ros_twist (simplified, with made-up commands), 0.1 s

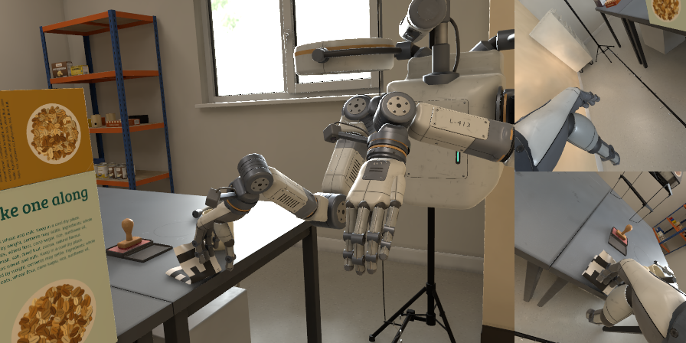R 461 -370 793, -1 -4 -100, -9 -100 4, 58, tips 15 11 125, 21 82 125, 4 85 125, -13 85 122, -28 86 109. L 531 -16 890, 0 0 -100, -100 0 0, 96, tips 15 12 123, 21 -106 124, 4 -106 125, -13 -107 122, -28 -104 102. Camera 1153 202 1136, -82 -54 -17, -54 84 -7

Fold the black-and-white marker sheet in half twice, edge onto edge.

right_twist: {linear: {x: 0.013, y: -0.081, z: -0.008}, angular: {x: 0.00, y: -0.01, z: -0.12}}
right_gripper: {position: 0.052}
right_thumb: {thumb_x: 0.000, thumb_y: 0.016, thumb_z: 0.000}
right_index: {index_x: -0.001, index_y: -0.035, index_z: 0.000}
right_middle: {middle_x: 0.000, middle_y: -0.047, middle_z: 0.000}
right_ring: {ring_x: 0.000, ring_y: -0.026, ring_z: 0.000}
right_little: {little_x: 0.000, little_y: -0.036, little_z: -0.001}
left_twist: {linear: {x: 0.000, y: 0.000, z: 0.000}, angular: {x: 0.00, y: 0.00, z: 0.00}}
left_gripper: {position: 0.096}
left_thumb: {thumb_x: 0.000, thumb_y: 0.000, thumb_z: 0.000}
left_index: {index_x: 0.000, index_y: 0.000, index_z: 0.000}
left_middle: {middle_x: 0.000, middle_y: 0.000, middle_z: 0.000}
left_ring: {ring_x: 0.000, ring_y: 0.000, ring_z: 0.000}
left_little: {little_x: 0.000, little_y: 0.000, little_z: 0.000}
